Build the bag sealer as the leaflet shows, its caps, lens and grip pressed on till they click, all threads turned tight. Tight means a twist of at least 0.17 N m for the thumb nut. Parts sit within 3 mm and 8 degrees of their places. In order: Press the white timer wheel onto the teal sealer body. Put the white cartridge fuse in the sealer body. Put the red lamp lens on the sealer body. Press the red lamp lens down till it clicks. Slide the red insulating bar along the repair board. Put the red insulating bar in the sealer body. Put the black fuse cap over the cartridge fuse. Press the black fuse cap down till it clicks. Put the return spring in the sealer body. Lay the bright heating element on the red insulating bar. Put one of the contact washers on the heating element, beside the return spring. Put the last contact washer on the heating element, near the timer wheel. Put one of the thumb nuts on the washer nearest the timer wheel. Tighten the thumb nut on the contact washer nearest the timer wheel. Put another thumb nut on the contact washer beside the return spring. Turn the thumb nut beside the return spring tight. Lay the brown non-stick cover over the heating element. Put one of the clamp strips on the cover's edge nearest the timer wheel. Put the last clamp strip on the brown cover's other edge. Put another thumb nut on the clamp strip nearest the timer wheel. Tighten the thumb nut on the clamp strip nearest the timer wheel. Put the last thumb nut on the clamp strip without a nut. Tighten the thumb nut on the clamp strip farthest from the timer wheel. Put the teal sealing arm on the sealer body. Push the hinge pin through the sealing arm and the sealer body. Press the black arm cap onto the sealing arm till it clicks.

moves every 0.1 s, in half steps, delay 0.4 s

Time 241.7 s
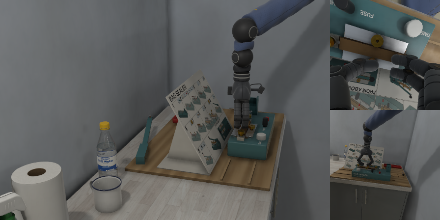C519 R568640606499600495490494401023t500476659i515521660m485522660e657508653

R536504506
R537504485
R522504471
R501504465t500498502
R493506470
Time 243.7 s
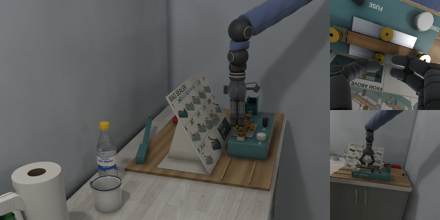C519 R567641611499600494490494401019t500479658i515521660m485522660e657508653

R466504489
R470504507
R484504524t500499501e496502499
R503504528
R523502525
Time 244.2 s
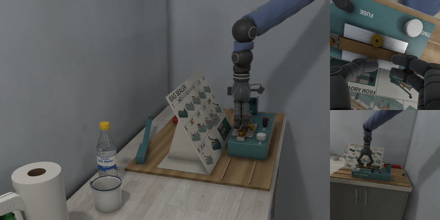C519 R568641606499600494490494401023t500475659i515521660m485522660e657508653

R534502505
R537502485t500497503
R520502471
R501502465
R480504470t500500502
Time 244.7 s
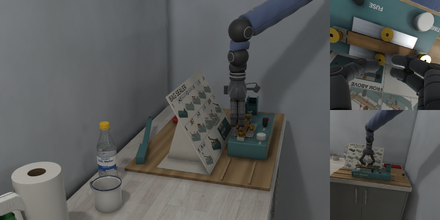C519 R567641611499600494490494401021t500477658i515521660m485522660e657508653

R466506487t500501501
R470506507t500501501e477502492
R484504524t500501501e496502499
R503502528t500499502
R523502525
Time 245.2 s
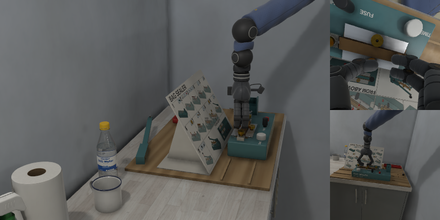C519 R568640606499600494490494401024t500475659i515521660m485522660e657508653

R534502505t500496502
R536502487t500496503
R520502471t500496502
R501504465t500497502
R482506473t500498502
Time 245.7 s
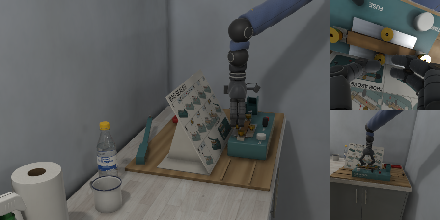C519 R567641611499600494490494401019t500480658i515521660m485522660e658508653

R468506487e468502489
R470506507
R482504523t500500502
R501504528
R522504522t500497502
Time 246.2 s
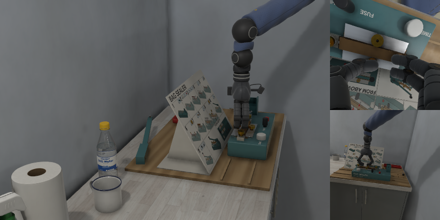C519 R568641606499600494490494401024t500475659i515521660m485522660e657508653

R536502506
R538502487t500495503
R521504473
R501504465
R480504470t500498502
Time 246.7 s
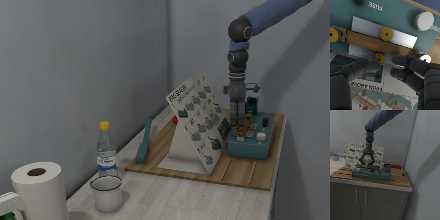C519 R567641611499600494490494401020t500479658i515521660m485522660e657508653

R467506485t500500501e469508492
R470506507t500500501e477502492
R481506525t500500501
R503504528t500499502
R524502523
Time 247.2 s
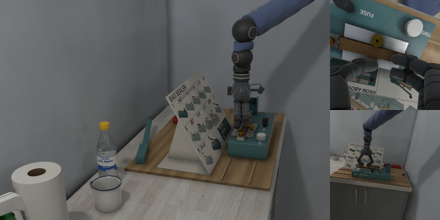C519 R568641606499600494490494401024t500475659i515521660m485522660e657508653

R527498515503500499500t500497503
R515494511507500498500
R504498508509500499500t500497502
R501508504509500499500
R501510503t500500499
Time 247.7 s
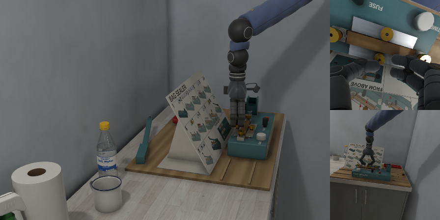C519 R567641611499600494490494401020t500479658i515521660m485522660e657507653

Rt500501499
hold
Rt500506499i500495500m500495500
hold
Rm500495500
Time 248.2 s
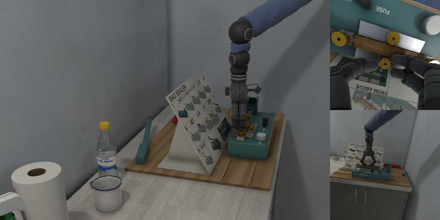C519 R568642614500600500490500400023t500476660i515521660m485522660e656507653

Rt500499500i500495500m500495500
Rt500500499i500499500m500499500
Rt500507495i500494497m500495497
Rt500515491i500490494m500490494
Rt500517490i500486492m500488493
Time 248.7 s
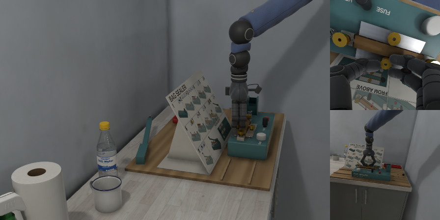C519 R568642614500600500490500401015t500480659i515518660m485517660e656507653

Rt500515492i500488493m500489494
R499498496502500501500t500513494i500488494m500490495
hold
Rt500514493i500487494m500489495
Rt500515492i500486493m500488494
R499498497500504500500t500517491i500485492m500487493
R501500498500518500500t500516491
